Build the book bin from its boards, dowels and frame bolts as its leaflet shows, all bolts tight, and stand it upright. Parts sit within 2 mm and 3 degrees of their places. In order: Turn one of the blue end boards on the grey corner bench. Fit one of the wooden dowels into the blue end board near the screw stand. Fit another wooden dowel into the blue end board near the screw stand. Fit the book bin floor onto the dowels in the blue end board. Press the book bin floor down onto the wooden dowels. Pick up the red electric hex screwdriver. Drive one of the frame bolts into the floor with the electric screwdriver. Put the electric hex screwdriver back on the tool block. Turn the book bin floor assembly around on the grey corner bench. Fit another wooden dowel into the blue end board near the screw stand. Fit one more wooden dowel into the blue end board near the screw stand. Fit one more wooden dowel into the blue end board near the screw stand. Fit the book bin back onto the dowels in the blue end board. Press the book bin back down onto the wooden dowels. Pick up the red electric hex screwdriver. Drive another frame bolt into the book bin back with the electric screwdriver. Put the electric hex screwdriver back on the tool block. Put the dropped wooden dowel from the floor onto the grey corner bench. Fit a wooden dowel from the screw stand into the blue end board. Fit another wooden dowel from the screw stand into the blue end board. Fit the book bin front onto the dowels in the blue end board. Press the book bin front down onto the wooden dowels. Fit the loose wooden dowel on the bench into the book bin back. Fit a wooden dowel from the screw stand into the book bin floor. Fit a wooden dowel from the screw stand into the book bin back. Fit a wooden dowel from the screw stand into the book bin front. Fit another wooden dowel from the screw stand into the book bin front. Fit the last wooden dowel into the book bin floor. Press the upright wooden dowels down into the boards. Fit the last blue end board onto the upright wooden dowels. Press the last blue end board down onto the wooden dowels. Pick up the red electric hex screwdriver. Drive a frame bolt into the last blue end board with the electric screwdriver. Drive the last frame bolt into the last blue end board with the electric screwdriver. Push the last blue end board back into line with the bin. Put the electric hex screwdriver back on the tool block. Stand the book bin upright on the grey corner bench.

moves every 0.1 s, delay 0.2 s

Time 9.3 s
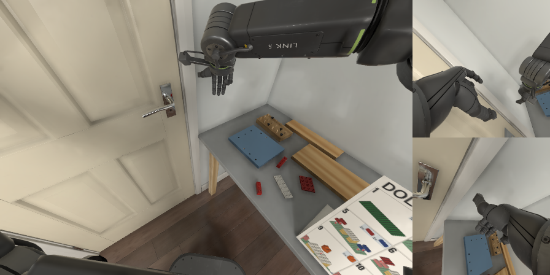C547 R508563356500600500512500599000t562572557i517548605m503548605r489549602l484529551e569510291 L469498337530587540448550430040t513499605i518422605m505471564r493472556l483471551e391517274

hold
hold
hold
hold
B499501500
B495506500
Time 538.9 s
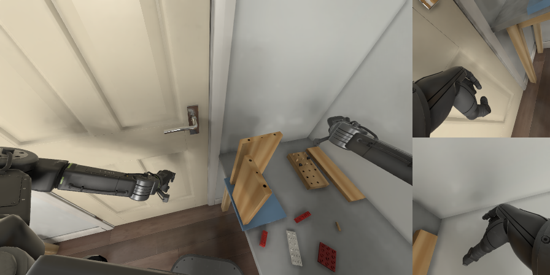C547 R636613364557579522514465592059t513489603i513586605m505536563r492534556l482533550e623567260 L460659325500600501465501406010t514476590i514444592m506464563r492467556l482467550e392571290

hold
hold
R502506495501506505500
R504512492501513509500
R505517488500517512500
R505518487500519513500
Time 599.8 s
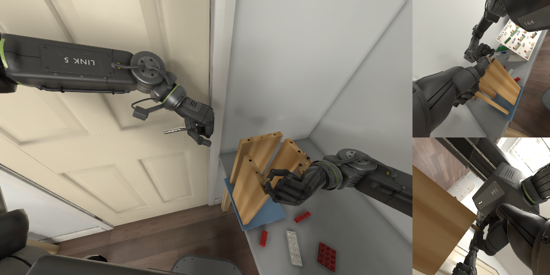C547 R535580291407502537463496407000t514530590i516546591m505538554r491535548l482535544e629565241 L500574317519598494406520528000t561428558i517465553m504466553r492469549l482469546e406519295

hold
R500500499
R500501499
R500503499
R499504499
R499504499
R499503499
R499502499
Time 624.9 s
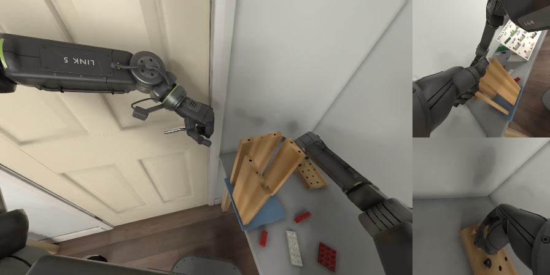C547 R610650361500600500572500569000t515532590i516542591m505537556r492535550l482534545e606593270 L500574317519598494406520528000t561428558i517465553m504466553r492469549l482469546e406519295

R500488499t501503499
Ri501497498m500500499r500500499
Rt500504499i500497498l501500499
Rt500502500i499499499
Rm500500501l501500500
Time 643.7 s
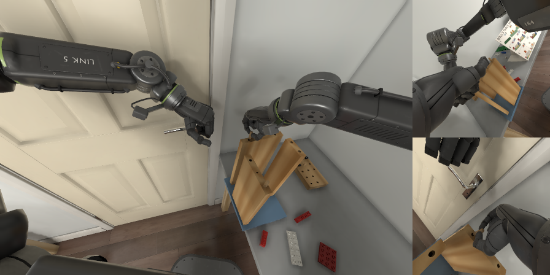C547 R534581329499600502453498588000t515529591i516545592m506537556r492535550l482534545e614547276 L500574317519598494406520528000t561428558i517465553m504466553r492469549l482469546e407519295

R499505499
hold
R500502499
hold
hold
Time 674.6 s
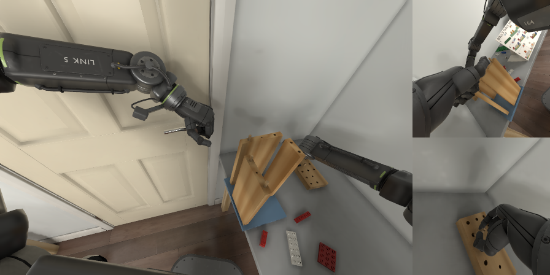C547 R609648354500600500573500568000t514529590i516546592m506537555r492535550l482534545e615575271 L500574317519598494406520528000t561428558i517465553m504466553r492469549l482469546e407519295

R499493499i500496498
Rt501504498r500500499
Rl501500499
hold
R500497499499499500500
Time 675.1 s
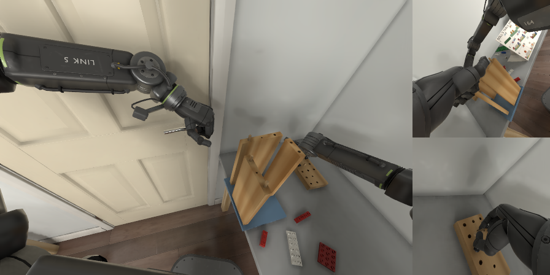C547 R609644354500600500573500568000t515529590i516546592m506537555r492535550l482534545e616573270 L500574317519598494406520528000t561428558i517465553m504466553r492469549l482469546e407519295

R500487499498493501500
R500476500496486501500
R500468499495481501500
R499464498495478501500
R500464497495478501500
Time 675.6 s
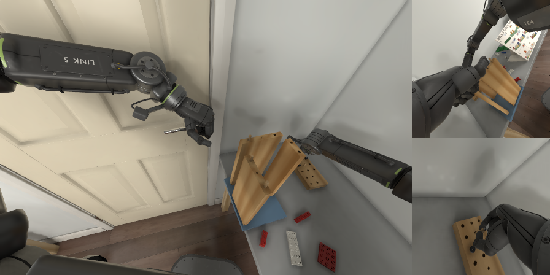C547 R609639354500600497566503575000t515529590i516546592m506537555r492535549l482534544e617571269 L500574317519598494406520528000t561428558i517465553m504466553r492469549l482469546e407519295

R500464496496478501500
R501464495496478500500
R502464493497478500500
R502464492498477500500e508482489
R502465492498477501500e507484489
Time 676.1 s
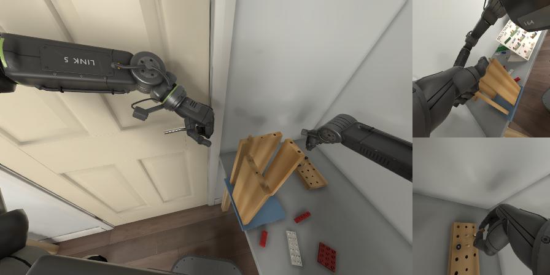C547 R610624353501600490537509592000t515529590i516546592m506537555r492535549l482534544e621564264 L500574317519598494406520528000t561428558i517465553m504466553r492469549l482469546e407519295

R503465491498478501500
R503466490499478501500
R503467489500477501500
R503468488500477501500
R502469488500477501500
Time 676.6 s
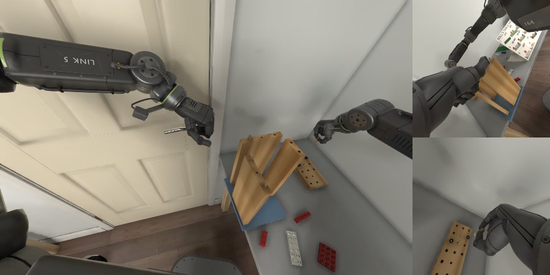C547 R611610350504599489508511599000t515529590i516546592m506537555r492535549l482534544e625558258 L500574317519598494406520528000t561428558i517465553m504466553r492469549l482469546e407519295

R501471487500478502500
R499473487499478503500
R496475486499478503500
R490477486499478504500
R484480486499478505500
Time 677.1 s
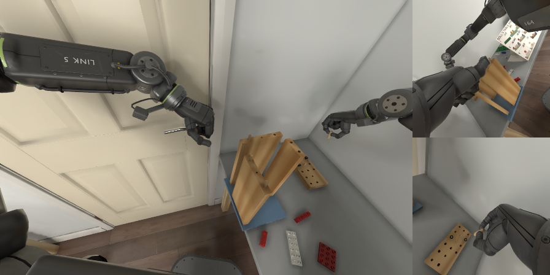C547 R612596344505599490471511595000t515529590i516546592m506537555r492535549l482534544e627555253 L500574317519598494406520528000t561428558i517465553m504466553r492469549l482469546e406519295

R477482485498478505500
R470484484498478505500
R463485482498478505500
R457486480499478504500
R452487477500478504500e500496501 Le501501501
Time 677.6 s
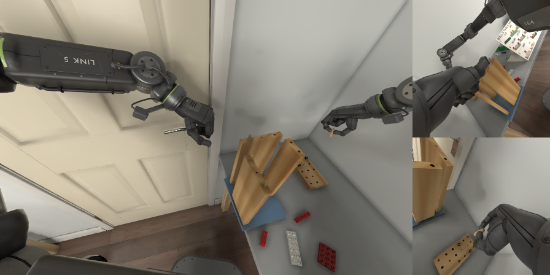C547 R603588338502599490440509580000t515529590i516546592m506537555r492535549l482534544e627554252 L500574317519598494406520528000t561428558i517465553m504466553r492469549l482469546e406519295

R448487475502478503500
R446487471503478503500
R447488469504479502500
R452490469505481502500
R459491471505485501500
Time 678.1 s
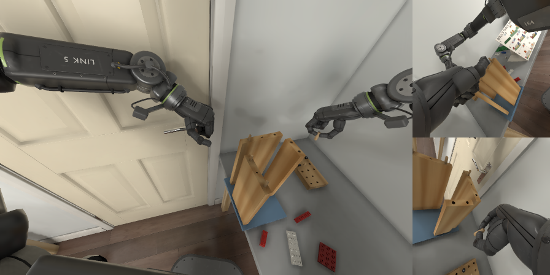C547 R583582328501600493417504556000t515529590i516546592m506537555r492535549l482534544e627552252 L500574317519598494406520528000t561428558i517465553m504466553r492469549l482469546e407519295

R469494476504488501500
R477496482502492501500
R487498490501495501500
R493499495
hold
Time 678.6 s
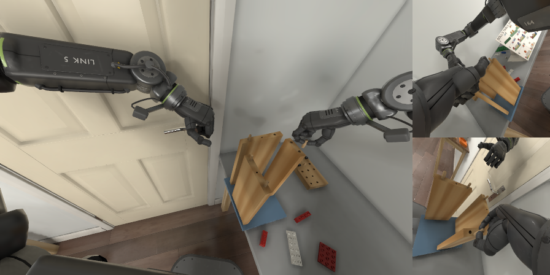C547 R569579319500600500408501539000t515529590i516546592m506537555r492535549l482534544e628552250 L500574317519598494406520528000t561428558i517465553m504466553r492469549l482469546e407519295

hold
hold
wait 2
R500502498502500504500
R501504496503500507500t500503499i501495497
R501505496503500506500
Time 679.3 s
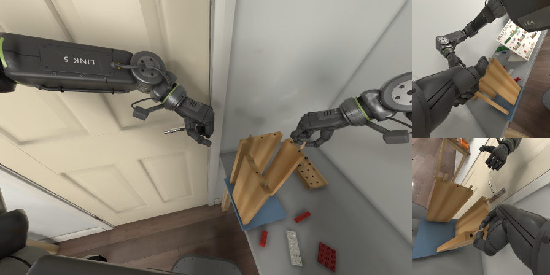C547 R567579318500600500407500537000t515529590i516546592m506537555r492535549l482534544e628552250 L500574317519598494406520528000t561428558i517465553m504466553r492469549l482469546e407519295

R500505497
R499505498501500501500
R499505499
R499505499
R499504499
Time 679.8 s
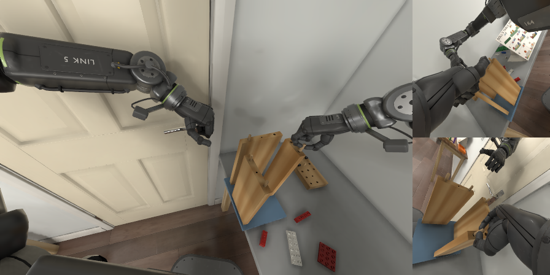C547 R567582317493600503407493537000t515529590i516545592m506537555r492535549l482534544e629553247 L500574317519598494406520528000t561428558i517465553m504466553r492469549l482469546e406519295

hold
R500501499
R500501499
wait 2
Rt501507497i502493496
R500501499t501512494i502488492
R500502499t502515492i503486490m500500499r500501499
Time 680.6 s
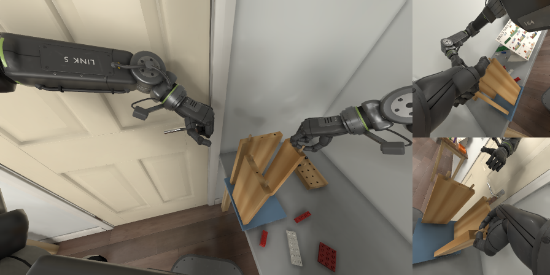C547 R567583317493600503407492537000t514529590i516545591m506537555r492535549l482534544e629554246 L500574317519598494406520528000t561428558i517465553m504466553r492469549l482469546e407519295

R499503499i501486490m500501498l500500499
R499505499r500501498
R500507500l500501499
R500508500m500500499
R500509500
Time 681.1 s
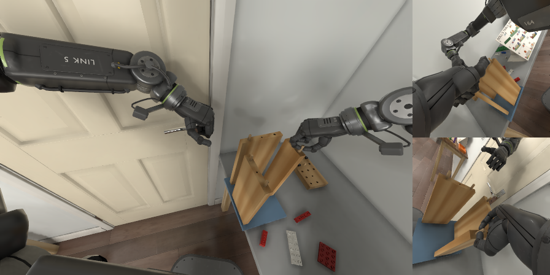C547 R567584317493600503407492537000t514530590i516546592m506538554r492536548l482534544e629554246 L500574317519598494406520528000t561428558i517465553m504466553r492469549l482469546e407519295

hold
hold
hold
hold
hold
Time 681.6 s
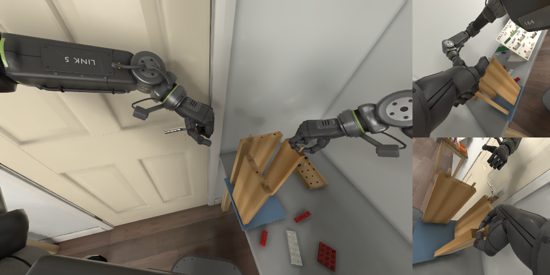C547 R567585317493600503407492537000t514529590i516545591m506538553r492536547l482535543e629554246 L500574317519598494406520528000t561428558i517465553m504466553r492469549l482469546e407519296

hold
R500501499t502512495i502488493
R500498499t501505498i501495497
R500495499t500499500i500501500
R499490499t500498500
R499477498t500497500i500502500
R502467500501501500500t500497500i500502500
R515472511502507500500t500495500i499506500m500500501r500500501l500500501
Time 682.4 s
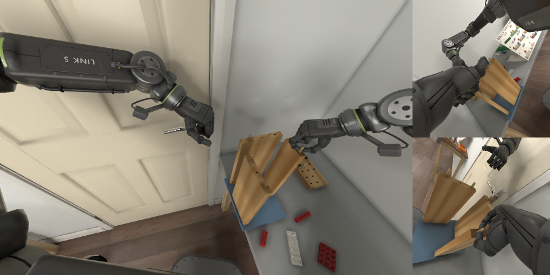C547 R567584317493600503407493537001t514528590i516547592m506538553r492536547l482535543e629554246 L500574317519598494406520528000t561428558i517465553m504466553r492469549l482469546e407519295

R530486522503513499500i499508500m500499504l500498502e499494498
R541499529503518499500t500498500m500500505r500498505l501497503
R544506528503520498500m500500505r500499503l500499503
R543512525501521497500i499501500m500500505r500497504l500499503
R540516522500522496500m500499504r500498503
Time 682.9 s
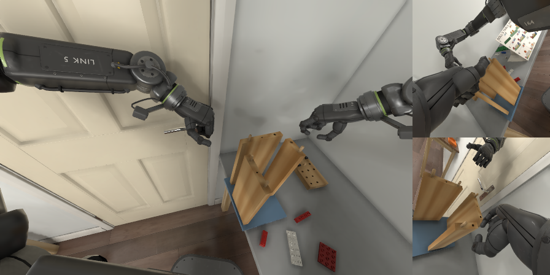C547 R576576323494600507413492548010t514523590i515554591m506537556r492535549l482534545e629552246 L500574317519598494406520528000t561428558i517465553m504466553r492469549l482469546e407519295

R536520518498522496500m500499503l501499502
R532523516497521496500
R528527513496521496500r500501501l500500501
R524530511496521495500l500500501
R521533509495521495500r500501501
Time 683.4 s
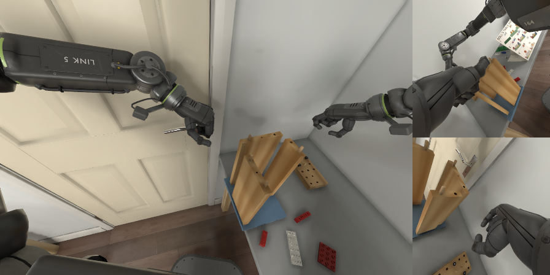C547 R593583333500600506432496573009t514524590i514555591m506536562r492533554l482532548e629553245 L500574317519598494406520528000t561428558i517465553m504466553r492469549l482469546e407519295

R518534508495521496500l500500501
R515537507495521496500r500500501
R512539506495521496500
R509542505496521496500
R508544504497521497500e497507511
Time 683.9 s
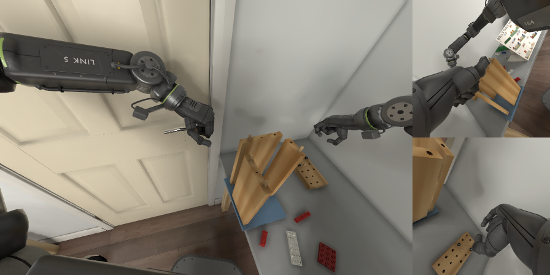C547 R602597338506600497458506590009t514524590i514555591m506536562r492534555l482532550e629555247 L500574317519598494406520528000t561428558i517465553m504466553r492469549l482469546e407519295

R507547504498521497500
R506548504500521498500
R507550505501521499500
R508552507503521500500
R513553510505521501500
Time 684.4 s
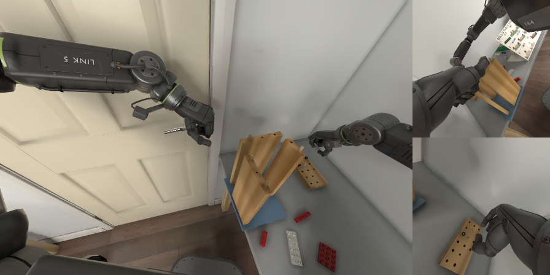C547 R607616340508599489489512599009t514524590i514555591m506536562r492533555l482532550e628559251 L500574317519598494406520528000t561428558i517465553m504466553r492469549l482469546e407519295

R516551513507520502500
R520544514508517503500
R522536513507514502500
R519526510506511502500
R514518507505508501500
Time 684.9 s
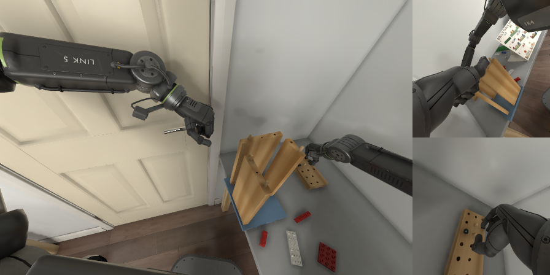C547 R613638345503600494518506598009t514524590i514555591m506536562r492533555l482532550e625567256 L500574317519598494406520528000t561428558i517465553m504466553r492469549l482469546e407519295

R508510504
R503504501502502500500
hold
hold
hold
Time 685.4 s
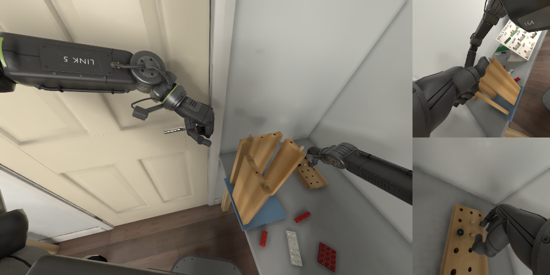C547 R619646349500600500529500596009t514524590i514555591m506536562r492533555l482532550e623571258 L500574317519598494406520528000t561428558i517465553m504466553r492469549l482469546e406519295

hold
R498509499
R498516499e495506508
R498518498e495506508
R499513499
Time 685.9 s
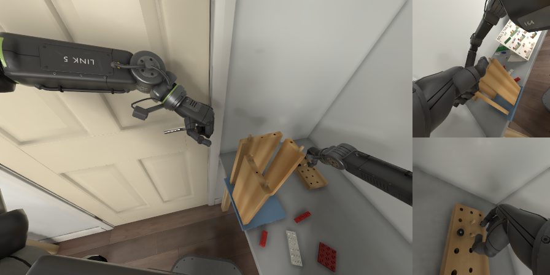C547 R618648349500600500529500596009t514524590i514555591m506536562r492533555l482532550e623572258 L500574317519598494406520528000t561428558i517465553m504466553r492469549l482469546e407519295

R499510499
R499507499
R499505499
hold
hold
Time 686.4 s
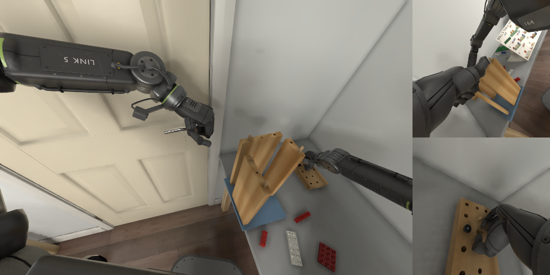C547 R618654349500600500529500596009t514524590i514555591m506536562r492533555l482532550e621574260 L500574317519598494406520528000t561428558i517465553m504466553r492469549l482469546e407519295

hold
Rt501504500i501495500
hold
hold
Rt500502500i500496500
Rt500502500i500496500
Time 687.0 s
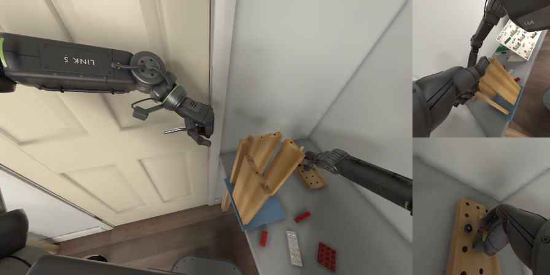C547 R618654349500600500529500596004t515527590i515551591m506536562r492533555l482532550e621575260 L500574317519598494406520528000t561428558i517465553m504466553r492469549l482469546e407519295

Ri500496500
Rt500503500i501496500
Rt500503500i501496500
Rt500501499i500499499
Rt500504498i500497498m500500499r500501498l500501499
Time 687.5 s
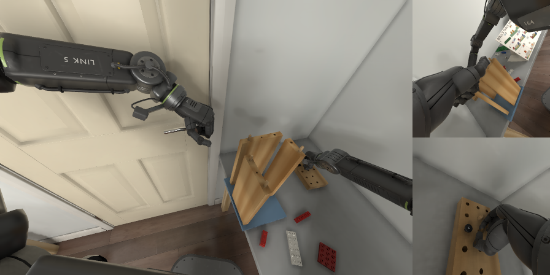C547 R618654349500600500529500596000t515529590i516546592m506536562r492533555l482532550e621575260 L500574317519598494406520528000t561428558i517465553m504466553r492469549l482469546e407519295

Rt501507496i501494496m500500497r500500497l501500498
Rt501506497
Rt501507497i501493496m500500497r500500498l501501498
Rm500500497r500500498l501500498
Rr500500498
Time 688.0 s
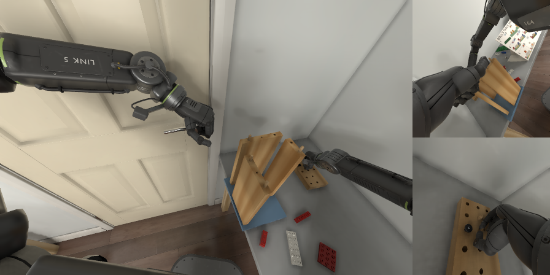C547 R618654349500600500529500596000t515530590i516546591m506536559r492533553l483533548e621575260 L500574317519598494406520528000t561428558i517465553m504466553r492469549l482469546e407519295

Rm500500497r500500498l500500498
hold
Rm500500497r499500498l500500498
hold
R499498499
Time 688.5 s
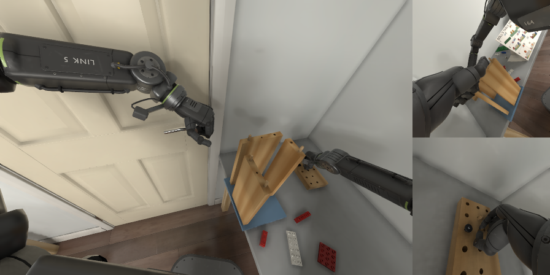C547 R618654349500600500529500596000t515530590i516546591m506536555r492534550l483533545e621575260 L500574317519598494406520528000t561428558i517465553m504466553r492469549l482469546e407519295

R499496499t500506497i501494497m500501499r500501499l500501499
R499494499t500505498r500501499
R499492499
R499490499r500501499l500501499
R500489499i501495497
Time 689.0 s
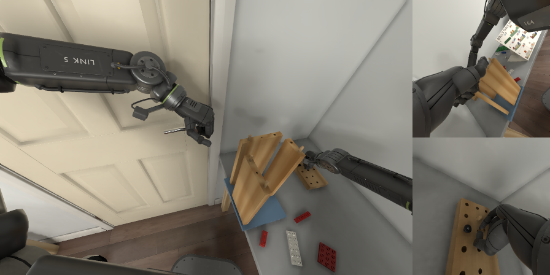C547 R618653349500600500529500596000t515530590i516546591m506537553r492534548l482534544e621574260 L500574317519598494406520528000t561428558i517465553m504466553r492469549l482469546e406519295

R500488499r500501499
R499487499r500501499
R499485499t501504498
R499483499r500501500
R499485499
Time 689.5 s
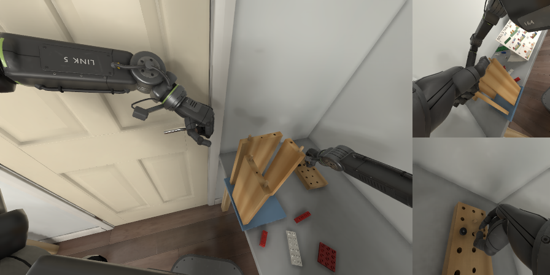C547 R618649349500600500529500596000t514530590i516546591m506537553r492535547l482535543e622572259 L500574317519598494406520528000t561428558i517465553m504466553r492469549l482469546e407519295

R499490499
hold
hold
hold
R492479500499493499500
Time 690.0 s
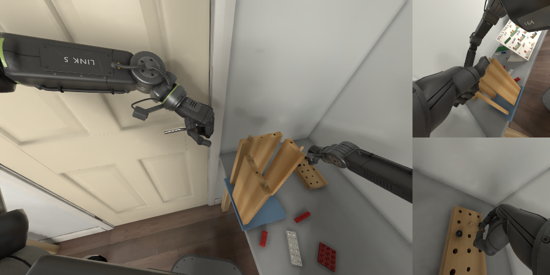C547 R618644349500600500529500596000t515530590i516546591m506537553r492536547l482535543e623570258 L500574317519598494406520528000t561428558i517465553m504466553r492469549l482469546e407519295

R485458500499485498500i501495498
R479443500499480498500i501496498
R476440498500478498500
R475441498501477498500t500503499m500500501l500500501
R475442497502477498500r500500501
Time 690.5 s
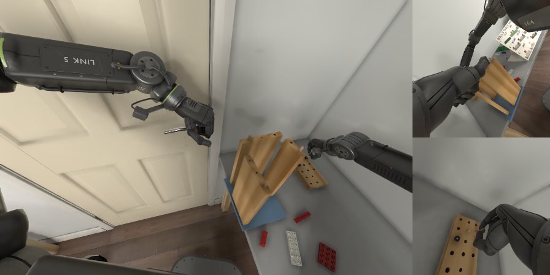C547 R614631349502600499513500599000t515530590i516546592m506537553r492536547l482535543e625566256 L500574317519598494406520528000t561428558i517465553m504466553r492469549l482469546e406519295

R474443497504477499500e504482494
R474444497506477500500
R472445498507478501500
R471445498509479502500
R469445499510479503500
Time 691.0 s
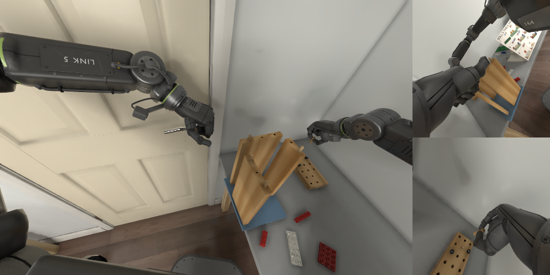C547 R603606348504600506479495598000t515530590i516546591m506537554r492536548l482535544e627558252 L500574317519598494406520528000t561428558i517465553m504466553r492469549l482469546e407519295

R468446499511480504500
R465447499511481505500
R462450498510482506500
R457456493506481506500
R453465487501481504500e495492512
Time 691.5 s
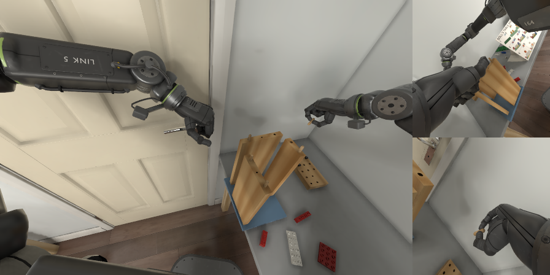C547 R591585349497598520454481587000t515530590i516546591m506537554r492536548l482535544e628554250 L500574317519598494406520528000t561428558i517465553m504466553r492469549l482469546e407519295

R456479479496481501500
R461491471492481497500
R469501466490481493500
R475506463489482491500
R482508462488483490500
